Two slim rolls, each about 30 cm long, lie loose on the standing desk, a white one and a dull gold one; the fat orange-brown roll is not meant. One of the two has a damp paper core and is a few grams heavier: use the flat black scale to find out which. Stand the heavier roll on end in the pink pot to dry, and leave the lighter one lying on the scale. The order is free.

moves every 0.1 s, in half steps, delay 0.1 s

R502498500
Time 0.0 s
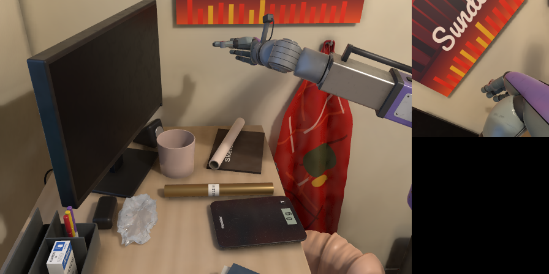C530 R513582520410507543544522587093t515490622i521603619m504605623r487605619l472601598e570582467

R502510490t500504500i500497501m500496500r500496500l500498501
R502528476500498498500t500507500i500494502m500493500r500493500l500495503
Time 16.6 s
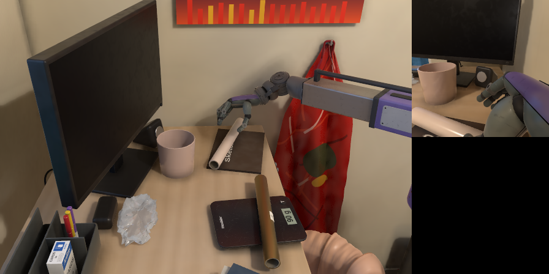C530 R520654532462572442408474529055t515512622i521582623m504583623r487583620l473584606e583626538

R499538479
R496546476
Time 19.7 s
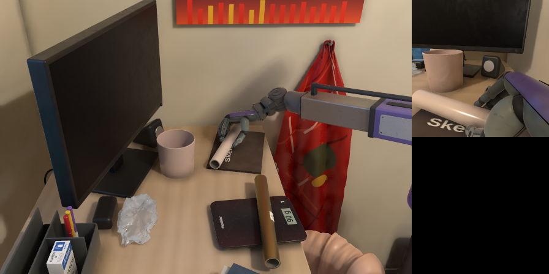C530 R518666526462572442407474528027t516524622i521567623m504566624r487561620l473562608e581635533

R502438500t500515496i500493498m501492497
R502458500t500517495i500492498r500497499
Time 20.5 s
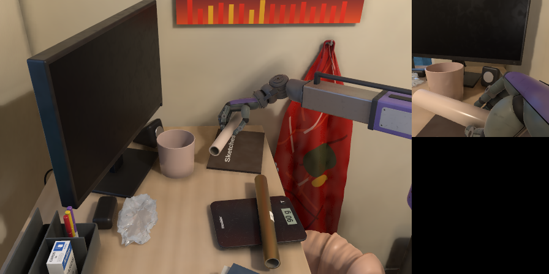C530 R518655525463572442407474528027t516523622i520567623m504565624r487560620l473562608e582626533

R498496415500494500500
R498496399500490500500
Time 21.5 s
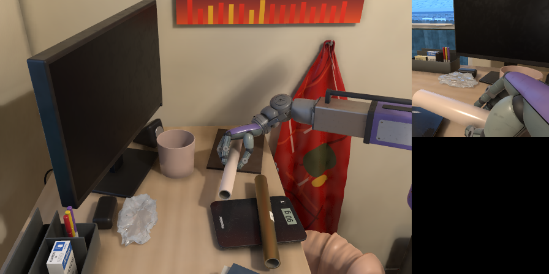C530 R517654473475573437404474509027t516523622i520566623m504565624r488559619l473562608e578625493

R497498394500486500500t500521494r500499500
R498502399500488500500
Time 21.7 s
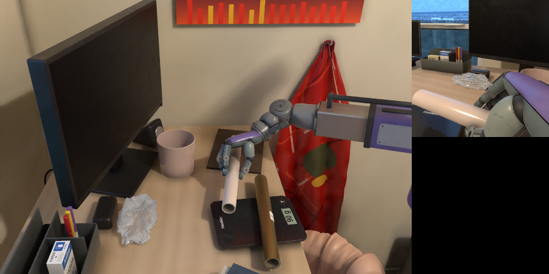C530 R516654461479574437403474503027t516523622i520566623m504565624r488559619l473562608e577625485

R499512411500492500500
R500522432
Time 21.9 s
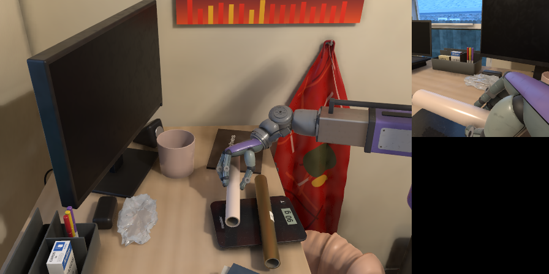C530 R516655450482574436403474498027t516524622i520566623m504565624r487560620l473562608e575625477

R501528455
R501530478
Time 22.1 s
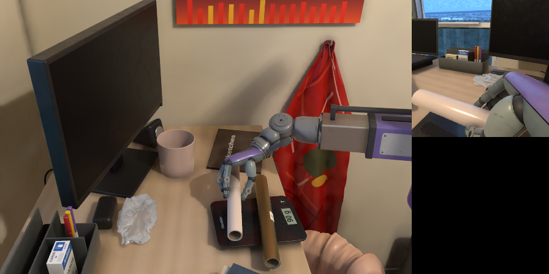C530 R516658442483574436403475497027t516524622i520567623m504565624r487560620l473562608e575627471

R502528492
R502522499
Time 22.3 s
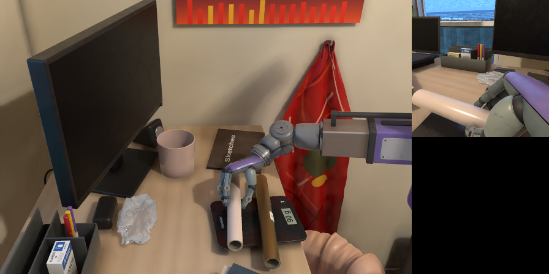C530 R516661439482574435403474497027t516524622i520567623m504565624r487560620l473562608e575630468

R502512500
hold
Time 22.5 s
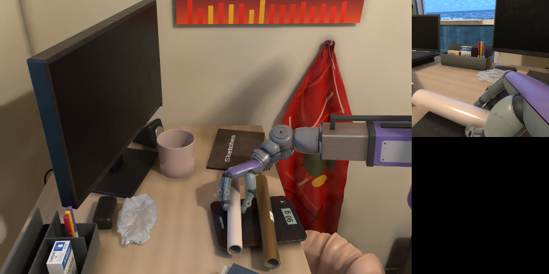C530 R516664439482574435403474497027t516524622i520567623m504565624r487560620l473562608e575632468

hold
Rt499510497i500495499m500495498r500499500
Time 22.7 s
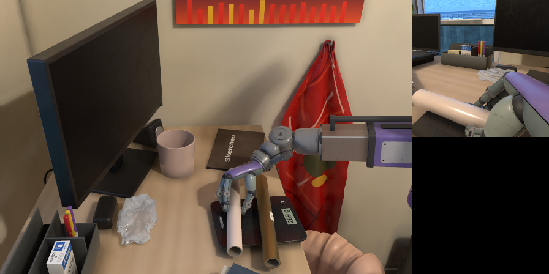C530 R516664439482574435403474497027t516524622i520567623m504565624r488560620l473562608e575633468

Rt500501500i500501500m500501500r499500500
Rt500499500r500501500l500501500
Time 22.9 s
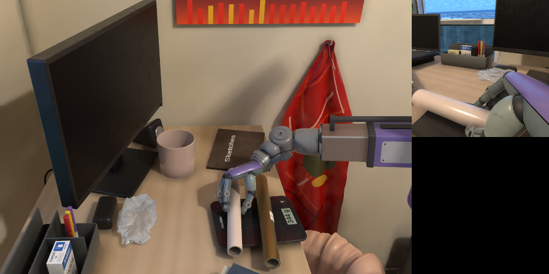C530 R516664439482574435403474497027t516523622i520567623m503565624r488560620l473562608e575633468

Ri500501500m500501500
Rt500500499i500501500m500501500r500502500l500502500
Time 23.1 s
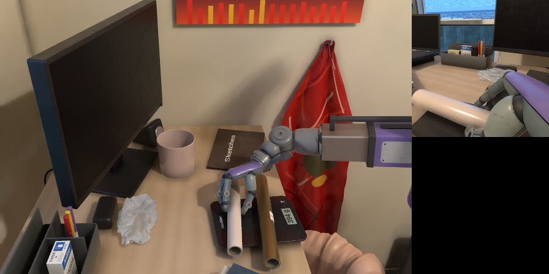C530 R516664439482574435403474497030t516522623i520568623m503566624r487560620l473562608e575633468

Rt500499500i500501500m500501500r500503500l500502500
Rt500496500i500505500m500505500r500506500l500506500
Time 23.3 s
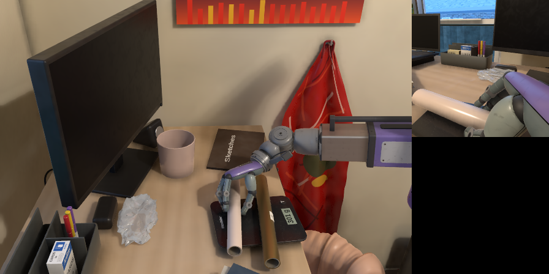C530 R516664439482574435403474497031t516521623i520568623m503566624r488560619l473563608e575633468

Rt500494500i500508500m500510499r501509500l500510500
Rt500493499i500511500m500513499r500518500l500513499
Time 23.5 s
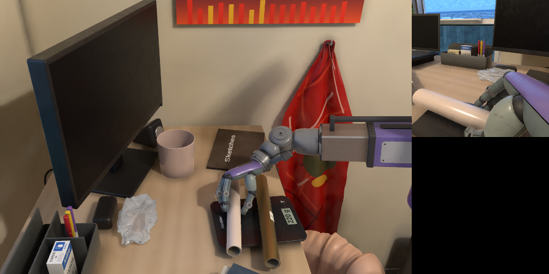C530 R516664439482574435403474497033t516520622i520569623m503568624r488563620l473565608e575633468

Rt500493499i500511500m501512499r500514500l500513499
Rt499496500i500507500r499512500l500512498
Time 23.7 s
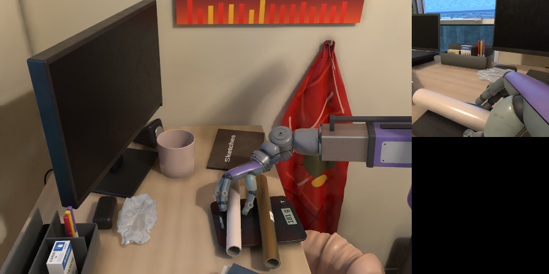C530 R516664439482574435403474497045t516516622i521576623m503576623r488571620l473572608e575633468

Rl500507499
R502486500l500504499
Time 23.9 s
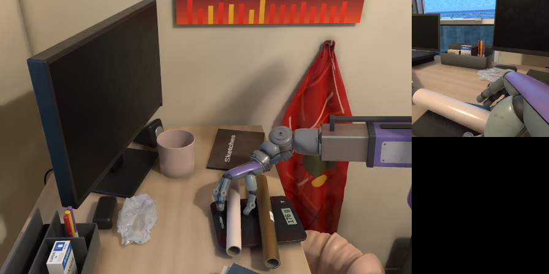C530 R516664439482574435403474497054t515513622i521582623m504582623r488580620l473580607e575633468

R504464501
R506446499
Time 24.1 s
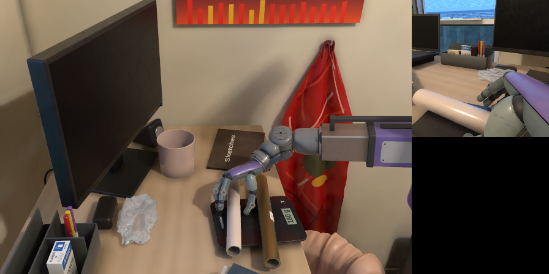C530 R516663439482574435403474497055t515512622i521583623m504583623r487582620l473583606e575632468

R508440500
R506454499
